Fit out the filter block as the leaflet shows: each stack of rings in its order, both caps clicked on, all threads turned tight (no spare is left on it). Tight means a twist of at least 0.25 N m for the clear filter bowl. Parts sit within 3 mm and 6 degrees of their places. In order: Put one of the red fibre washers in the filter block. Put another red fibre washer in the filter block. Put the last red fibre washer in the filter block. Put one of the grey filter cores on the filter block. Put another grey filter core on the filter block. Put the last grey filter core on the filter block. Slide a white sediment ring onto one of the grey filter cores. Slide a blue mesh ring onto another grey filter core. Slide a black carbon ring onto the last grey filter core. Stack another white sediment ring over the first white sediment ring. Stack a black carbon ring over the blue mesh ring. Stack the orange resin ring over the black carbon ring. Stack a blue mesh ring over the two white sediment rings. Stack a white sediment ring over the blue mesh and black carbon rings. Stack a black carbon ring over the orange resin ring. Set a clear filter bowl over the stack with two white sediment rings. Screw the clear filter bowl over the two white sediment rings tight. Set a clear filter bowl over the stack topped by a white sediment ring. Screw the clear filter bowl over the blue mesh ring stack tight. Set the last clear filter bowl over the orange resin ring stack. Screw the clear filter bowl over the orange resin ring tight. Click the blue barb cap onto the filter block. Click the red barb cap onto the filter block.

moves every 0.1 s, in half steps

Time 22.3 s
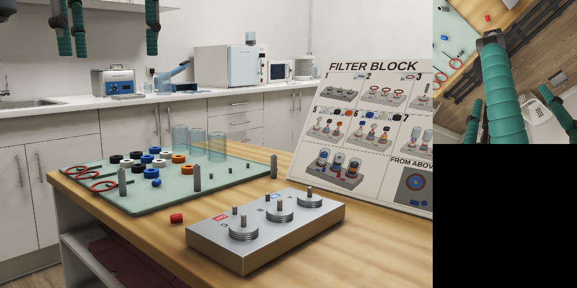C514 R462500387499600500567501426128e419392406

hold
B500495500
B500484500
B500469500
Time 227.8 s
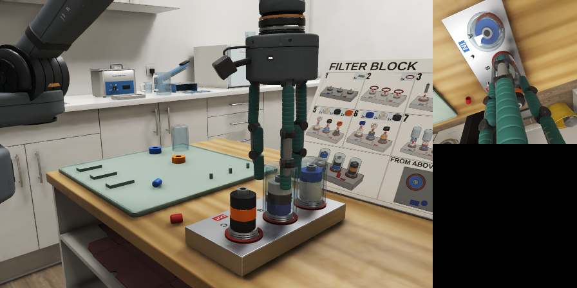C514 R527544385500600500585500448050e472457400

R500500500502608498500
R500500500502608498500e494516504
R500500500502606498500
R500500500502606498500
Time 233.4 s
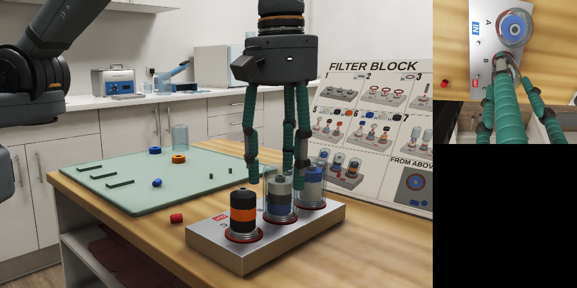C514 R527544385500600500599500515063e472455400

R500502500500440500500
R500500500500490500500
R500500500500546500500
R500500500502588500500
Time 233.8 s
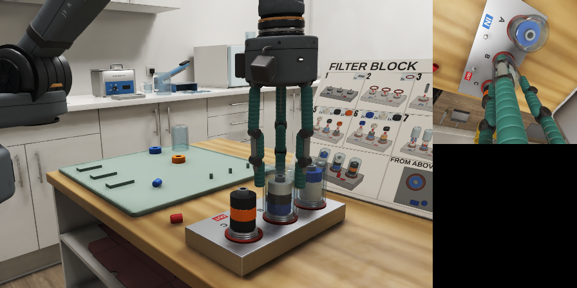C514 R527545385500600500596500527051e472455400

R500500500502606500500e498514504
R500500500502608500493
R500500498502608500504
R500500498502608500500
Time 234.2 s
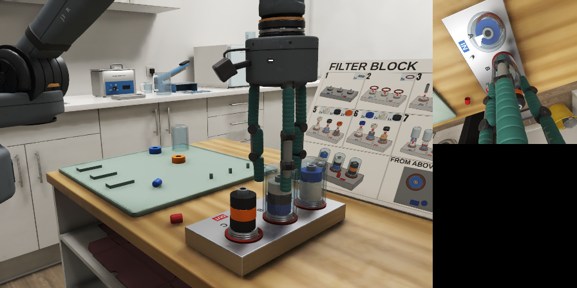C514 R527545385500600500586500449050e472457401

R500500498502606500500
R500500498502606498500
R498500498502608498500e496514502
R498500498502608498500
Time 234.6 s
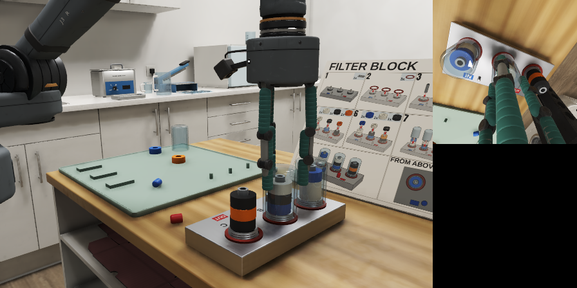C514 R527545385499600500522500402051e472460401

R498500498500606498500
R498500498500606498500
R498500498500608498500
R498500500500608498500
